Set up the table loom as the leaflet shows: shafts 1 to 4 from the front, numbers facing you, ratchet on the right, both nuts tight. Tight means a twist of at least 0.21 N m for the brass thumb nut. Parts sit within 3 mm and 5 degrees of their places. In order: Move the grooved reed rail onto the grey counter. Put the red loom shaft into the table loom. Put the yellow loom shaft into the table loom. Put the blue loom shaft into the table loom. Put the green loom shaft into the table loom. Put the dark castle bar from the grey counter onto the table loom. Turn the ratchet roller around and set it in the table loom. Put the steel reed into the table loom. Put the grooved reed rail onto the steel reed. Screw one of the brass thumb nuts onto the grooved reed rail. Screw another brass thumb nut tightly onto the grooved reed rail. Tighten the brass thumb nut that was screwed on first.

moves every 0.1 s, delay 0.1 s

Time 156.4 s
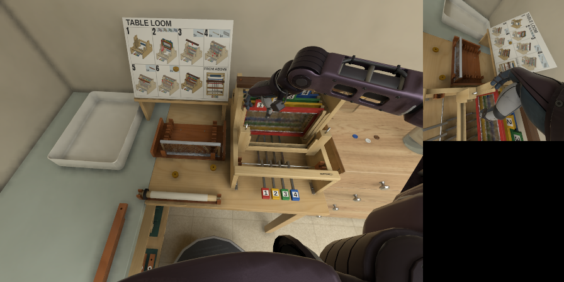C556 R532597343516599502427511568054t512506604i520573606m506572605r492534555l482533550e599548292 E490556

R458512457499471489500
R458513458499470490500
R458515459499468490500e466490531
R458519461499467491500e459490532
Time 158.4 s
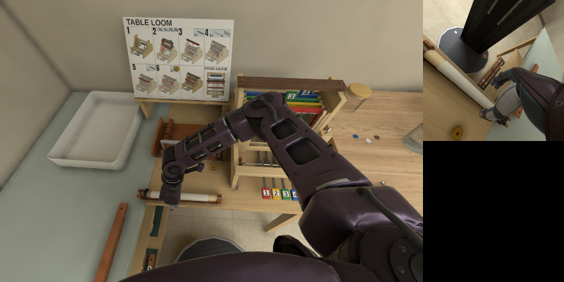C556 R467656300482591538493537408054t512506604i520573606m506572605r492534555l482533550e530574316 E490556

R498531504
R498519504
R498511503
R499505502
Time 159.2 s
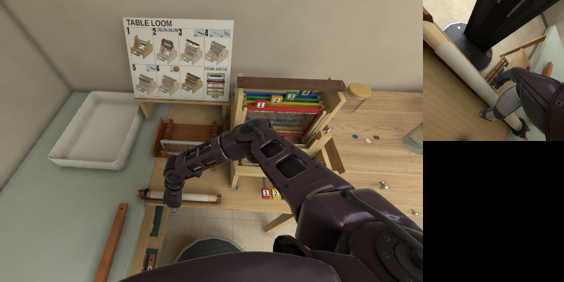C556 R466671302482591538495537407054t512506604i520573606m506572605r492534555l482533550e526585310 E490556

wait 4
R500500500
hold
hold
hold
R499499499500499501500t500506501i500496500m500495501
R499498499t500506501
Rt500505500i500496500
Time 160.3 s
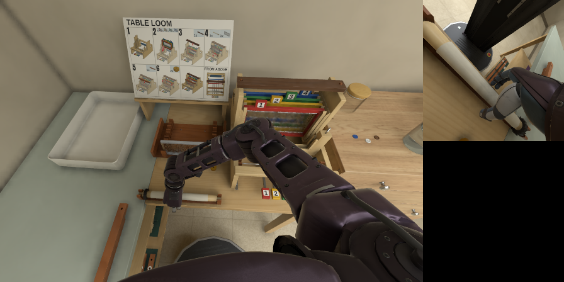C556 R466671303481591538495537407052t512507604i520572606m506571605r492534555l482533550e527585310 E490556

Rt500503500i500496500m500495500
Rt500503500i500496500m500494500
Rt500503500i500495500
Rt500504500i500495500m500494500
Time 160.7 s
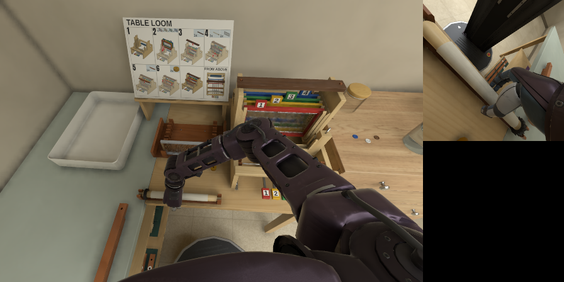C556 R466671303481591537495537407041t512512605i520567606m506565606r492534555l482533550e527585310 E490556

Rt500505500i500494500m500494500
Rt500505500i500494500m500494500
Rt500505500i500494500m500494500
Rt500506500i500494500m500500499
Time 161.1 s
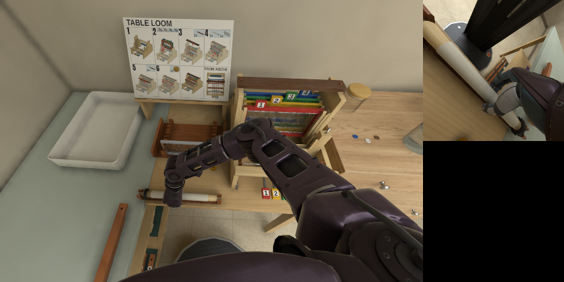C556 R466671303481591537495537407029t513517605i520560606m506558606r492534555l482533550e527585310 E490556

Rt500506500i500494500
Rt500502499i500498499m499497499
R500498499t501509497i500495498m499492498r500500499
R500488499t501517495i499491497m499489497r500500497l500500498
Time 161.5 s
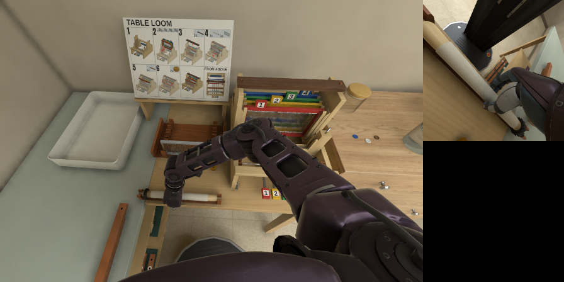C556 R466671303481591537495537407024t513521605i520557606m506558605r492534555l482533550e527585310 E490556

R500475499500501500500t502522493i499489497m500488496l501500498
R502462499500504500500
R505453499500507500500r500500498l501500498e514469516
R508447499500510500500i498490497r500500498
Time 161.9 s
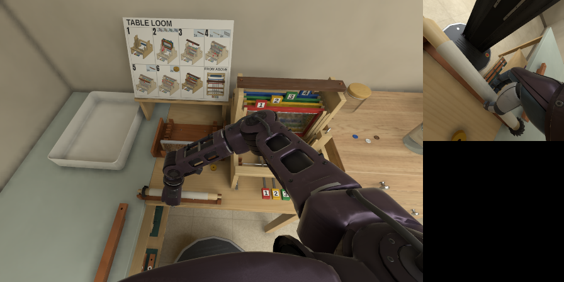C556 R466664302481591538494537407022t513521604i520555605m506556605r492534553l482533548e530580313 E490556

R511444499500514500500r500500498l500500498
R516445500500521500500
R521450501500527499500r500500498l500500498
R525457502499533499500
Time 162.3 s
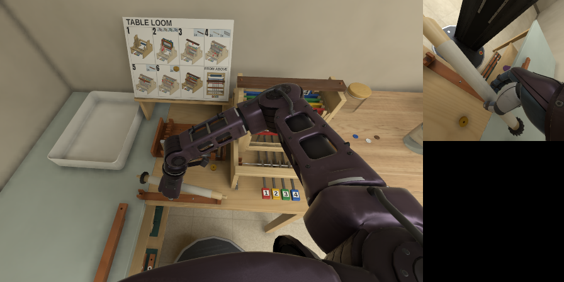C556 R470642302487590541479538410021t513522604i520555605m506556606r492534551l483533546e539566319 E490556

R526466502499535500500
R527471503499536500500r500501498l500501499
R527473504500536500500
R527473505500536500500e532485494
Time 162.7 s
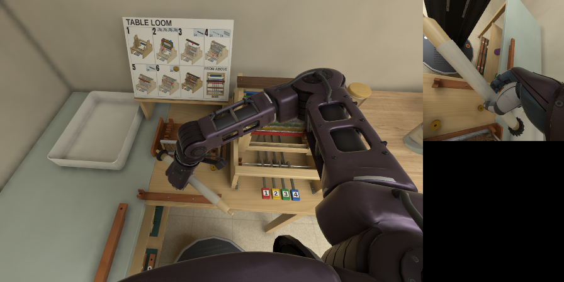C556 R482625304509591541437537431021t513522604i520555605m506556606r492534549l482533544e553558319 E490556

R528474505500537499500
R530477505499536499500
R532480506499536500500
R534484508500536500500r499501499l500501499e533486486
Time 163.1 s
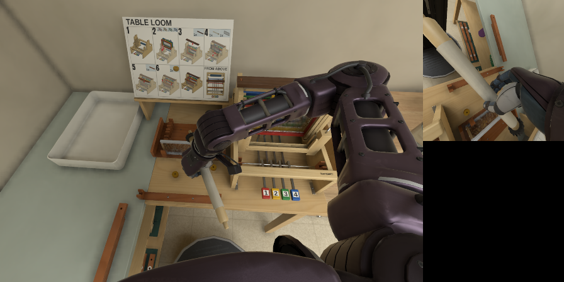C556 R495614306528591531412537471021t513522604i520555605m506556606r492534548l482534544e566553316 E490556

R537486510500536499500
R539489511500536499500
R541492512500536499500
R544496514500536500500
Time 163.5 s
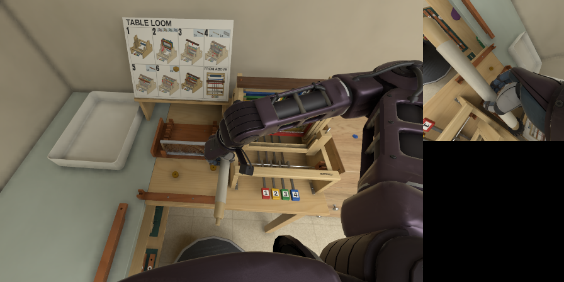C556 R510609310539591514409537517021t513522604i520555605m506556606r491535547l482535543e580549309 E490556

R546498515500536500500
R547499514500536499500
R547499514500535499500
R547499515500535499500
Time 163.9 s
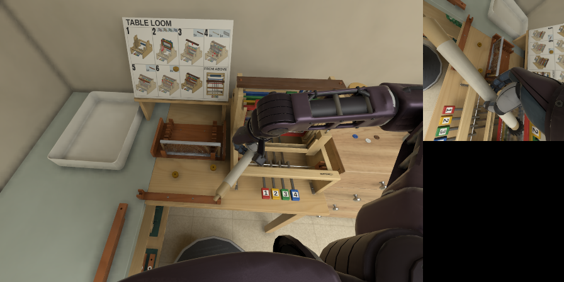C556 R529608315541591492429537560021t513522604i520555605m506556606r491535547l482535543e594549297 E490556

R547500515500535499500
R548502515500535499500
R548506515500535500500
R543519515500530500500
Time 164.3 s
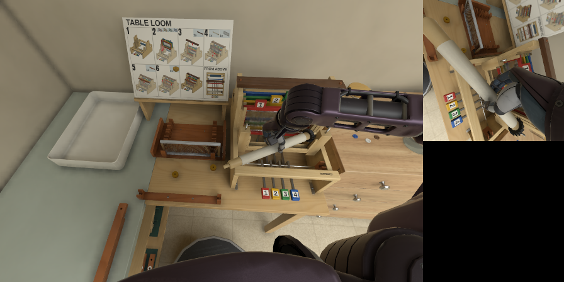C556 R549608321533591473466538586021t513522604i520555605m506556606r491535547l482535543e603549285 E490556

R537534515500525499500
R527547513500517499500e498500505
R519552511501511499500e493498513
R510548508501506499500e492506513
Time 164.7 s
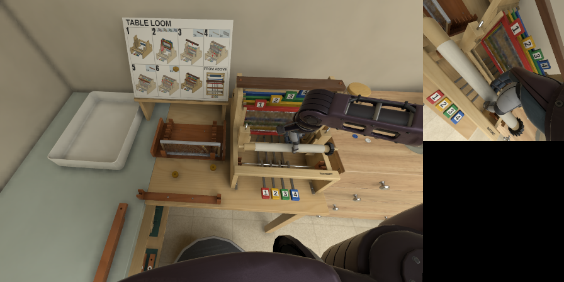C556 R564621327521590462499539592021t513522604i520555605m506556606r491535547l482535543e605551281 E490556

R503542503501502500500e492511512
R499529500e494510508
R498517499e496506505
R498509499
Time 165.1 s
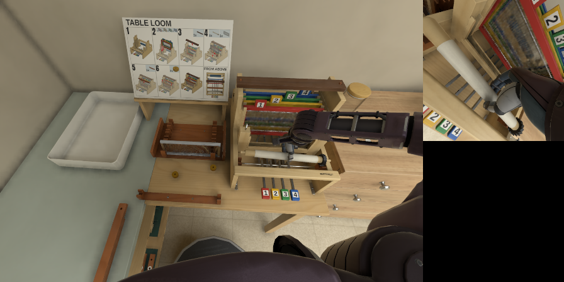C556 R567638329519591462505538592021t513522604i520555605m506556606r491535547l482535543e602553286 E490556

hold
R499502500
hold
hold
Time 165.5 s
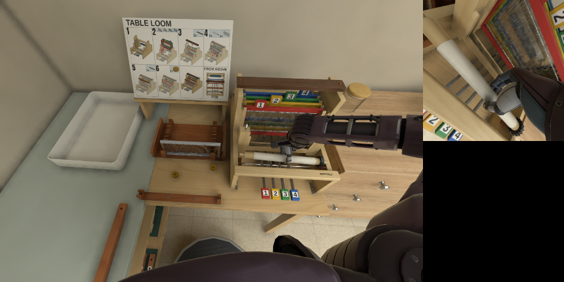C556 R567641329519591462504538593021t513522604i520555605m506556606r491535547l482535543e601554287 E490556

hold
hold
hold
R498498499
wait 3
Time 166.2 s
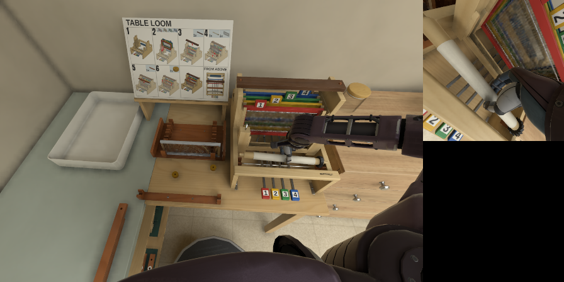C556 R567640329519591463504537593021t513522604i520555605m506556606r491535547l482535543e601554287 E490556

R499504499500500498500
R498508498500499496500
R498511498500498496500
R498511498500499497500
R499510499
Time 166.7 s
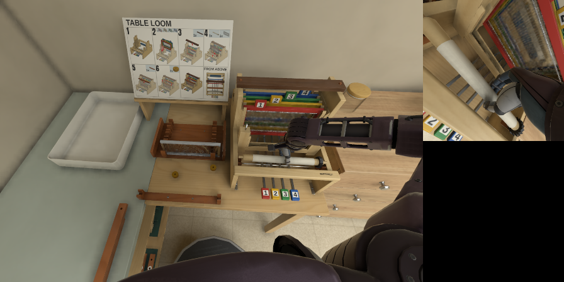C556 R566643328523590463504537593021t513522604i520555605m506556606r491535547l482535543e600556289 E490556

R499509499
R499508499
R499508499
R499508499
